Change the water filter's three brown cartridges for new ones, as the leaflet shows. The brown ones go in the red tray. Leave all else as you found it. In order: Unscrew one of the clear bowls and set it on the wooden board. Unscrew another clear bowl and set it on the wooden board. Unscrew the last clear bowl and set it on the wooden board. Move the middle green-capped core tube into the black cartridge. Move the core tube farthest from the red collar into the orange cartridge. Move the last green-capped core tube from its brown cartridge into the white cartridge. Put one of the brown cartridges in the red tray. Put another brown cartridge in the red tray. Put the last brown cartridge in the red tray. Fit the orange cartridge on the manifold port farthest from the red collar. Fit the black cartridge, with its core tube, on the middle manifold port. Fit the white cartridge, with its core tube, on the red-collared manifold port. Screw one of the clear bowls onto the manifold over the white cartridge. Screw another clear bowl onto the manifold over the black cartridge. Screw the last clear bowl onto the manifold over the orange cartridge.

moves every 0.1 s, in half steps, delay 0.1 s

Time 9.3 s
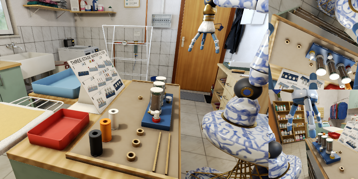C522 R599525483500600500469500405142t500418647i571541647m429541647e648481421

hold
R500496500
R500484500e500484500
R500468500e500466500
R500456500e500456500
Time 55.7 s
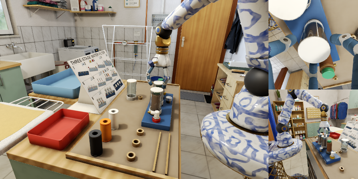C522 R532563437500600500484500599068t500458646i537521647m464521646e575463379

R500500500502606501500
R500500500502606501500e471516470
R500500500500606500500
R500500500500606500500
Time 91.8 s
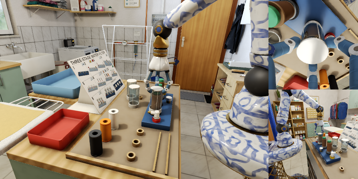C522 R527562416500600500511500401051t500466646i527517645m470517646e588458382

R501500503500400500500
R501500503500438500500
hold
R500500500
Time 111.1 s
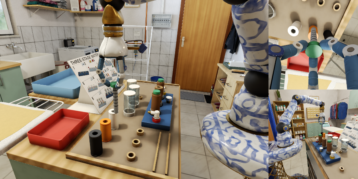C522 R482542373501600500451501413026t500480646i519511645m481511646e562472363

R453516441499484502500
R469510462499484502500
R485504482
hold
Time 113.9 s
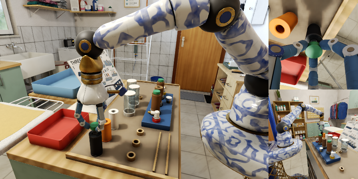C522 R469571358498600500463499407026t500481646i518511645m481511646e548488356

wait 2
Rt500508497i491494496m511494495
Rt500503499i497498499m504498499
Rt500499500i501500500m499500500
Rt500499500i501501500m499501500
Rt500498500i501501500m498501500
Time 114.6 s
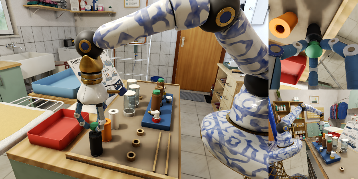C522 R469571358498600500463500407029t500479646i520512646m480512646e548488356

Rt500498500i502501500m498501500
Rt500493500i505503500m495503500
Rt500491500i507504500m494504500
hold
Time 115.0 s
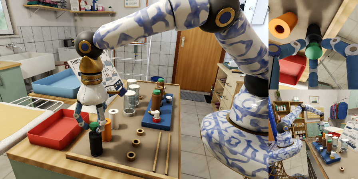C522 R469572358498600500463500407037t500474646i523513646m477513646e548488356

Ri503502501
R500496500
R500476500
R504458505500502500500t500499500m499500500
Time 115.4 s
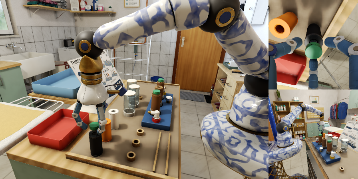C522 R469570358498600500463500407047t500469646i527516647m473516646e549488356

R517452523500510500500
R532458545500518500500
R549472569498522499500
R560484584499524497500
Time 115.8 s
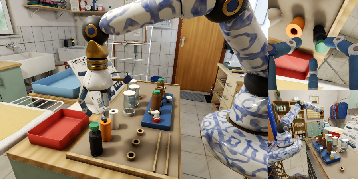C522 R475562367498600500452499412048t500468646i527516647m472516646e555479360

R564490594501524498500e540458523
R564490594501524498500e539462524
R564490594501524498500e537466528
R563490595501522498500e533470530
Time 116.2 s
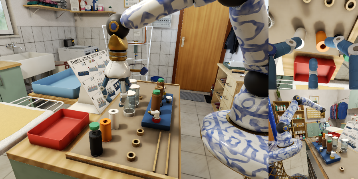C522 R489560388498600500437499422048t500468646i527516647m472516646e564471366

R564490594501522498500e532474529
R566490595501524498500e529478530
R564492594501524498500e527482529
R564492594501524498500e523486529
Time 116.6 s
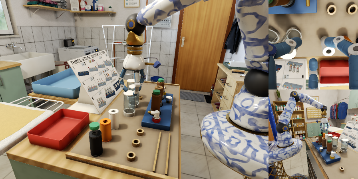C522 R503558408498600500425499434048t500468646i527516647m472516646e571465373

R565494592499522497500e518488529
R565496592499522497500e514492528
R564498594501524498500
R564500594501524498500
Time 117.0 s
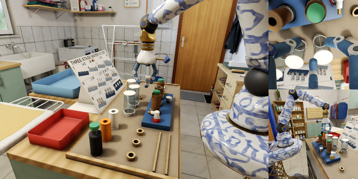C522 R517557428499600500414499448048t500468646i527516647m472516646e574463379

R564498594501524498500
R564498591501522498500
R562500590501522498500
R559500586501524498500e488510530
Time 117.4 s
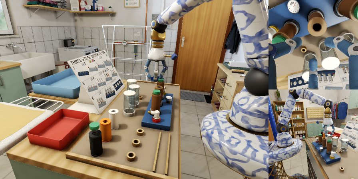C522 R529557446500600499408499462048t500468646i527516647m472516646e574463385

R547500568501524498500e486510522
R530498544502522501500
R515500522
R505500507501504498500
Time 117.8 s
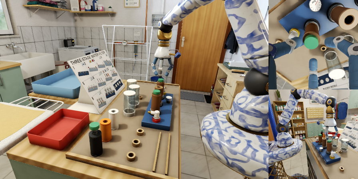C522 R538557459499600500403499478048t500468646i527516647m472516646e572465391

hold
hold
hold
hold
R500514500t500501500i498498499m501499500
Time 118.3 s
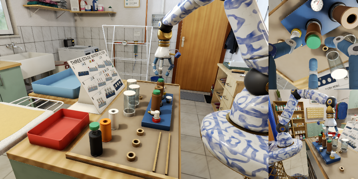C522 R538557459500600500402500478048t500468646i527516647m472516646e571465391

R502528501t500504499i494496498m506497499
R502532501t500501500i498499500m501499500
R500528500t500504499i495497499m505497499
R500516500t500499501i503502501m498501501
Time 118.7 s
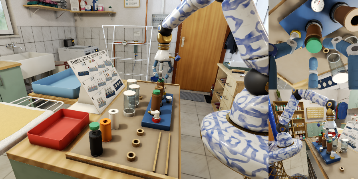C522 R538562459501600500402501478042t500470646i524514646m475514646e569467392

hold
hold
Rt500499500
Rt500503500i498499500m503499500
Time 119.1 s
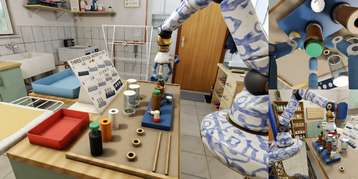C522 R538564459500600500402500478045t500470647i526515646m474515647e569467392

Rt500509500i493496500m508496500
Rt500504500i497498500m503499500
Rt500504499i494496499m506496498
Rt500502500i499499500m502498500
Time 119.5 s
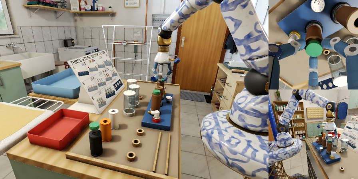C522 R538564459500600500402500478034t500476647i522513646m479513647e569467392

Rt500504500i496498500m504497500
Rt500504501m499501501
Rt500501500i499500500m501500500
Rt500504498i494496497m507496497
Rt500507496i490494495m513492494
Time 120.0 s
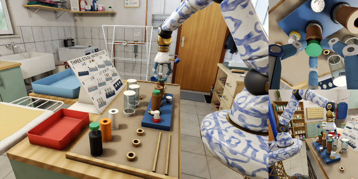C522 R538564459500600500402500478030t500478647i520512647m480512647e569467392

R500496500t500506497i492495496m510494495
R500478500t500507497i490495496
R500454500
R500424500
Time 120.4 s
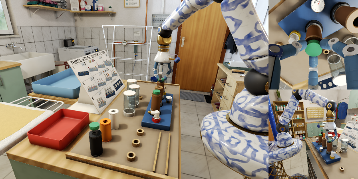C522 R538560459500600500402500478027t500479646i520511646m482510646e571466392

R500402500500498500500t500508496i489494495m510494495e531482485
R500390500500492500500t500509496i488493494m512493494e532482488
R497392498500484500500t500510496i487492494m513492494e529486493
R490414490500480500500i486492493m513492493e522490494
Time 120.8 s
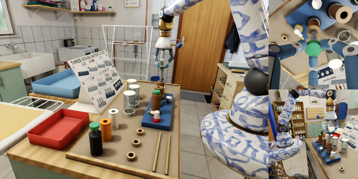C522 R538539459500600500403500474027t500479646i519511646m482510646e579462389

R480440475498480499500
R461474451498480499500
R444504427500478500500
R435516415500478500500
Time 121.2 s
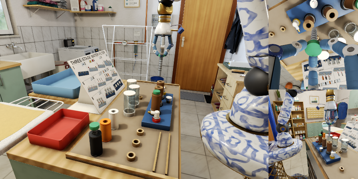C522 R534529453500600500408500462027t500479646i519511646m482510646e581461387

R433518412498480499500
R432518413497480501500
R433520412499480502500
R433520412499480502500e477508471
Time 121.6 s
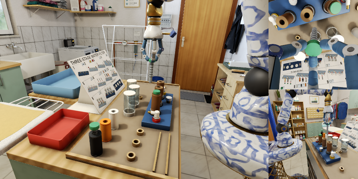C522 R518533432500600500416500446027t500479646i519511646m482510646e580461381

R433518412499480502500
R432518413500480500500
R432518413500480500500
R433518412499480502500
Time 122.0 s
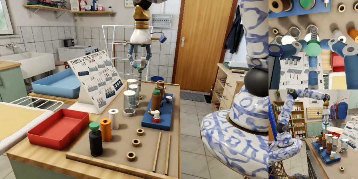C522 R503537413500600501425501434027t500479646i519511646m482510646e573464374

R433520412499480502500
R434518413499480502500
R432518413499480502500e455534470
R432518416499480502500e453538469
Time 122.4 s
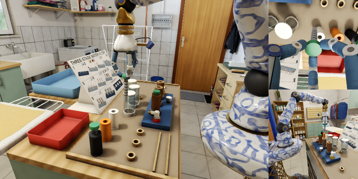C522 R488541394500600501436501423027t500479646i519511646m482510646e564470368

R439518420499480502500e455538475
R452514439497480501500t500511495m513493494
R468510459499482502500
R484504480499488502500
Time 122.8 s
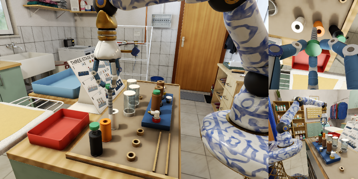C522 R476545378500600500448501415027t500479646i519511646m482510646e556477364

hold
hold
hold
hold
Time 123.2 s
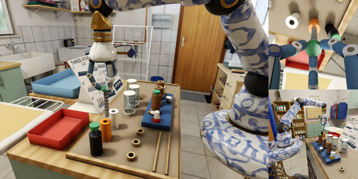C522 R475545377500600500451500413027t500479646i519511646m482510646e555478364

R495512497503500502500
R490524494505500503500
R491520495
hold
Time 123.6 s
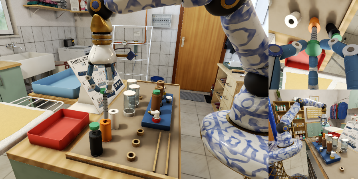C522 R474548376499600502451501413027t500479646i519511646m482510646e555479363

hold
hold
hold
R502508501
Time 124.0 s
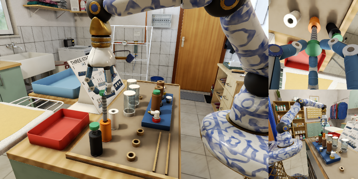C522 R474549376499600502451501413027t500479646i519511646m482510646e555479363

R502516501
R502520501501500498500i487491493
R502526501
R500540500
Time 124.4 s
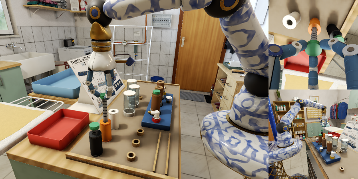C522 R474553376499600503451502413027t500479646i519510646m482510646e554479362

R500554500
R502564501
R502564501
R502550501
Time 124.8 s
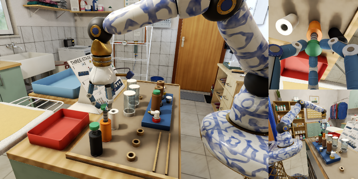C522 R474566376499600503451502413027t500479646i519510646m482510646e552482362

R500534500e494510490
R500516500
hold
R502502501
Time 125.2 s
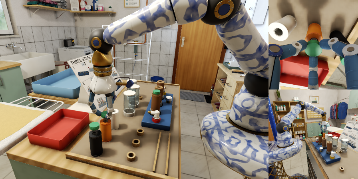C522 R474571376499600503451502413026t500479646i519510646m482510646e551484360

hold
R500502500t500508497i490494496m509494496
Rt500503499i496498499m503498499
Rt500499500i501500500m499500500
Rt500499500i501501500m499501500
Rt500498500i502501500m499501500
Rt500498500i502501500m498501500
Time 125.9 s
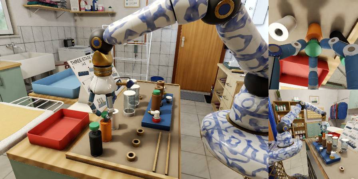C522 R474571376499600503451502413030t500477646i521511646m481511646e551484360

Rt500494500i505503500m494503500
Rt500493500i506504500m493504500
Rt500494500
Rm496502500
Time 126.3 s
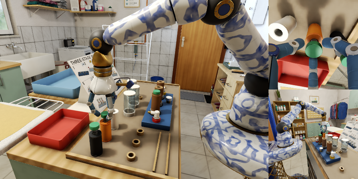C522 R474571376499600503451502413040t500472646i525514646m476514646e551484360

R500496500t500498500
R500480500
R503462502
R520456514500506500500
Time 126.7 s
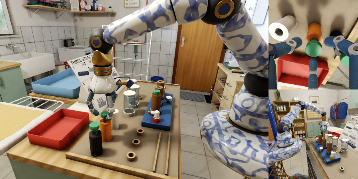C522 R474568376499600503451502413048t500468646i528515646m473516646e552482361

R539460529500514500500
R560472545498516499500
R574482556498516499500
R582488562500516500500
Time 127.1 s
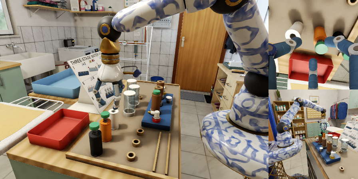C522 R482561382499600502444501417048t500468646i528516646m472516646e558475363

R584490563500516500500
R586490564499516497500e553464520
R584490563499516497500e551470519
R583490560499516497500
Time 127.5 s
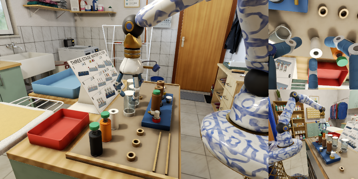C522 R502559397499600501434500425048t500468646i528516646m472516646e574464370

R584490563499516497500
R582490562501516498500
R576492557501516498500
R558492544499516497500
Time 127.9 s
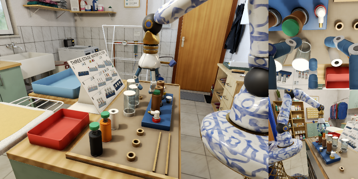C522 R519557410499600501425499434048t500468646i528516646m472516646e586459376

R538494530499514497500
R517498514501508498500
R507500504
hold
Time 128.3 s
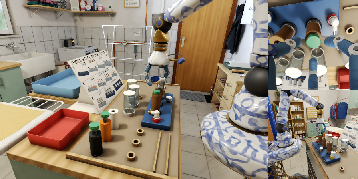C522 R527556416500600500420500440048t500468646i528516646m472516646e589458378

hold
R497514501t500501500i499500500m501500500
R497530498t500503499i496498499m504498499
R498534499t500501500i499500500m501500500
